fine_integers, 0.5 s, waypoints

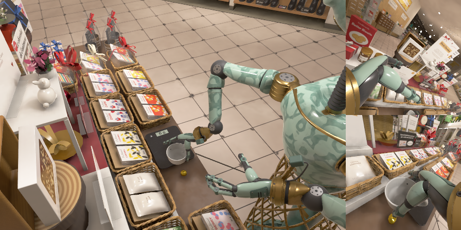R 414 -279 119, 46 27 -84, 50 -86 0, 81, tips 2 -3 103, 21 112 91, 2 89 107. L 399 56 463, 22 -97 -14, -96 -24 17, 81, tips 13 10 103, 18 -89 104, 3 -89 105. Camera 635 415 1046, -20 -69 -70, -95 30 -2
41423,-27874,11886,-27825,-7495,-8105,8060,174,-300,10309,2057,11192,9071,153,8883,10667,39917,5612,46289,15547,-10395,11745,8060,1268,1025,10333,1784,-8896,10429,341,-8945,10527

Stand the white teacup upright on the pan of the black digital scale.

40797,-37322,11224,-29272,-3793,-8491,7567,157,272,10417,2087,11222,9006,218,7972,10752,39927,5540,46286,15549,-10394,11753,8060,1267,1025,10333,1784,-8896,10429,341,-8945,10527
